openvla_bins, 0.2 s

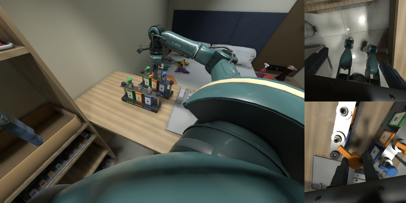R 17 -161 607, -2 71 70, -9 -70 71, 28. L -295 113 190, 0 71 71, 71 -50 50, 110. Base. Head -45 45. Camera 545, 0 -71 -71

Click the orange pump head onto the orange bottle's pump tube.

95 128 120 130 91 90 45 128 128 128 128 128 128 255 128 128 128 128 128
